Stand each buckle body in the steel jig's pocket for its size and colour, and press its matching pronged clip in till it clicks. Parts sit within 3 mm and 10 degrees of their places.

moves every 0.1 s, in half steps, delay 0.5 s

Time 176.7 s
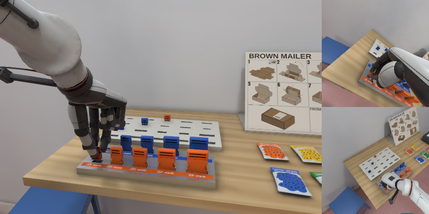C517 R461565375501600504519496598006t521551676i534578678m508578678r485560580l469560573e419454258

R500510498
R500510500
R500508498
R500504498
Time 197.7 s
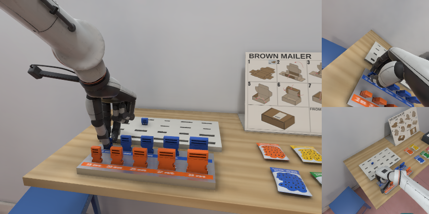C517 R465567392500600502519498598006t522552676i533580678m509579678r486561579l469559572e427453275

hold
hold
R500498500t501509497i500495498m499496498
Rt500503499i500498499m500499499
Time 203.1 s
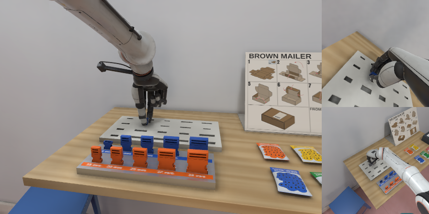C517 R488569439501600503519497598006t522551676i534579678m509578678r486557585l470557577e446469316

R498478498r500502498l500501499
R493464488
R484458465
R472460440502500500500m499494498r499502499
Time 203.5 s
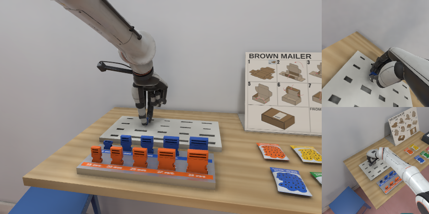C517 R488569439501600503519497598006t522551676i534579678m509578678r486558581l469559573e446469316

R461468417
R454478405500500500500
R452482403500500500500
R454486403500498500500
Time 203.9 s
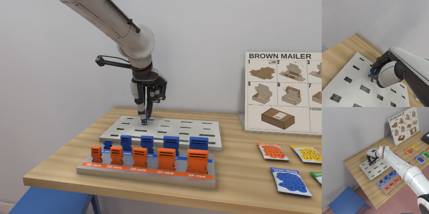C517 R486562435501600503519497598006t522552676i534579678m509578678r486560580l469560572e444466311

R454488403500498502500
R457494411
R464500428
R475508448
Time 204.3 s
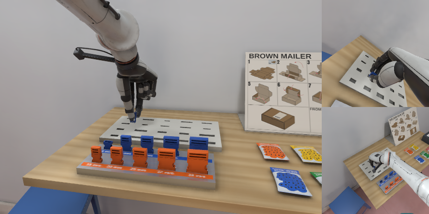C517 R477557417502600506519494598006t522551676i534579678m509578678r485561579l469560572e435456292

R486514469
R495516486
R498512496498500500500
hold
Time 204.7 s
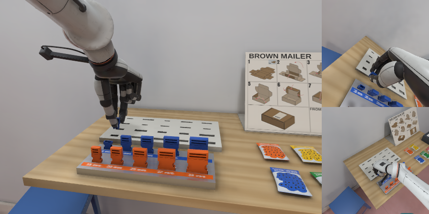C517 R467555398501600508519492598006t522551676i534579678m509578678r485561579l469560572e427453274

hold
R500500498
hold
hold
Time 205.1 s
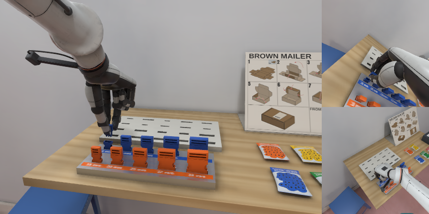C517 R465558394501600507519493598006t522551676i534579678m509578678r485561579l469560572e425453272

hold
hold
hold
R500500498
R498500494
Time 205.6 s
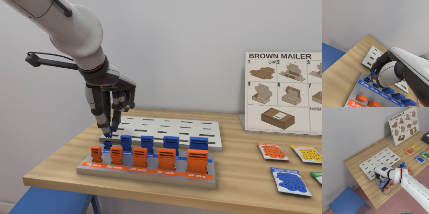C517 R465559394501600507519493598006t522551676i534579678m509578678r485561579l469560572e425453272

R499500490
R499500488
R499502490
R498504494
R500508496
R500508498
R500508498
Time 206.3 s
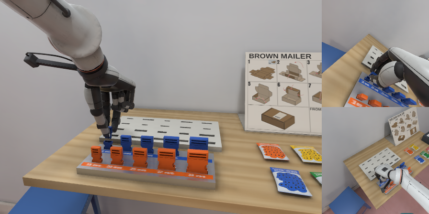C517 R465559392501600507519493598006t522551676i534579678m509578678r485561579l469560572e425453270

R500508500
R500508500
R500504498
hold
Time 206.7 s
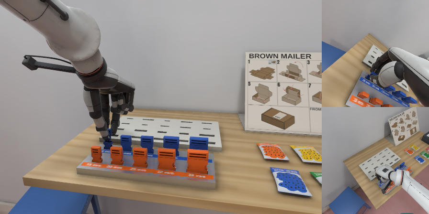C517 R465561392501600507519493598006t522551676i534579678m509578678r485561579l469560572e425453270

hold
hold
R500504500t501520493i498490497m500491496r500500501l501499501
R500508500t503530488i497486494m499486493
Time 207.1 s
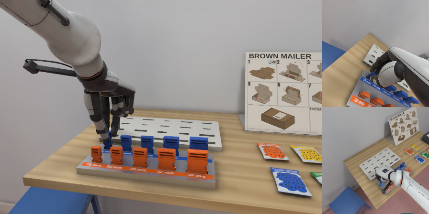C517 R465562392501600507519493598006t522551676i534579678m509578678r485561579l469560572e425453271

R500510498t503530488i497486494
R500510498t503531488i497486494m499485493r500500499
R500512498t503530488l500501499
R500514500
R500518498
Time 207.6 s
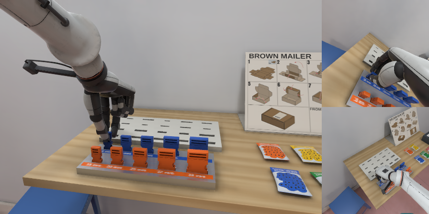C517 R465563392501600507519493598005t522552676i534579678m509578678r486561580l469559573e426453272

R500524498
hold
R498522496
hold
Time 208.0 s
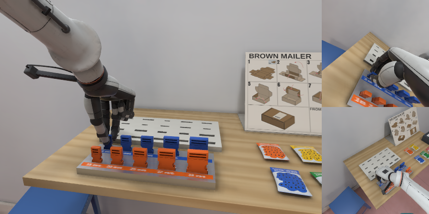C517 R465565392501600507519493598004t522553676i534578677m510578678r486561580l469559572e426453273

hold
R498512498t502523492i497489496m498489495
R498504498t501508498i499496499m499496499
R498502498t500499500i500501500m500501500
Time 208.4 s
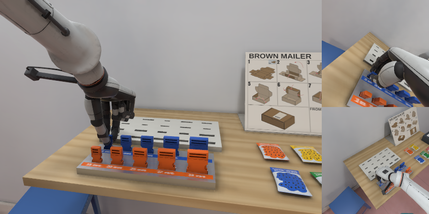C517 R465565392502600507519492598004t522553676i534578677m510578678r486561579l469560572e426453273

R498500498t500499500i500501500
Rt500499500i500502500m501502500
R500496500t500499500i500502500m500502500
R500480500t500495500i500506500m500507500r500499502l500499502
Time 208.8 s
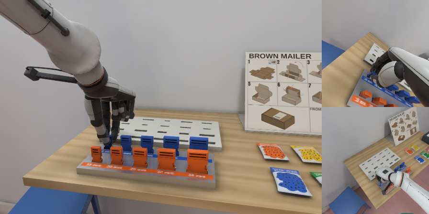C517 R465565392502600507519493598004t522553676i534579678m510578678r486561579l469560572e426453273

R500460500t500497500i500502500m499505500r500497504
R500436500t500493500i500507500m499508500r500496505l502496504
R502418500t500489500i500511500m499510500r500498507l501498504
R502404500t500488500i500513500m500512500l502497505
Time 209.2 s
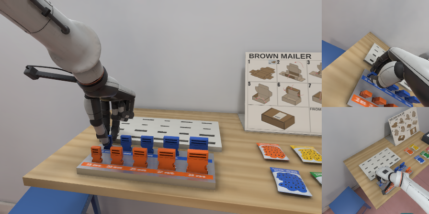C517 R465565391501600507519493598009t522550676i534581678m511580678r486561579l469560572e426453272

R502404498t500492500m500508500r500500504l501499507
R500422498r500500503
R500448500r500500503l500501504
R500474500r500500503
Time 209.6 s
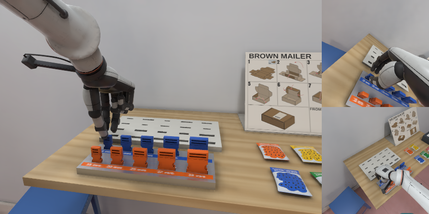C517 R465555392501600507519493598022t522544676i534587678m509588678r486557584l469557576e423453267

Rr500500503
hold
hold
hold
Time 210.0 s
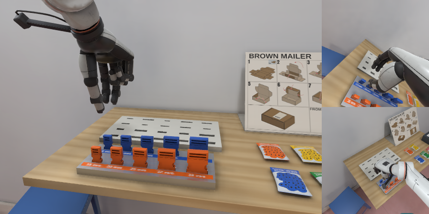C517 R465537391502600507519493598042t521534676i534598678m509598678r486557590l470555583e421453262

hold
R500500500
hold
hold
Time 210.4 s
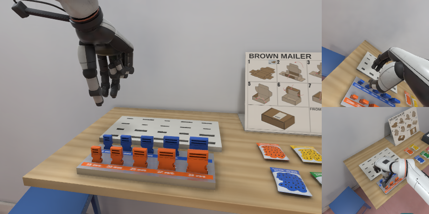C517 R465535391501600507519493598043t521534676i534598678m509598678r486557593l470556584e421453262

hold
hold
hold
hold
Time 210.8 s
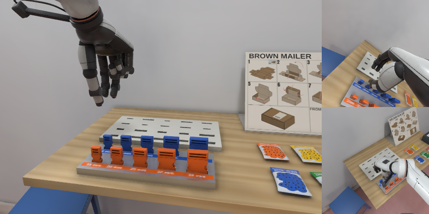C517 R465535392501600506519493598043t521534676i534598678m509598678r486557593l470556584e421453262

hold
hold
hold
hold
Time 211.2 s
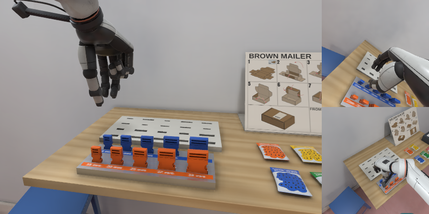C517 R465535392501600506519493598043t521534676i534598678m509598678r486557593l470556584e421453262

done
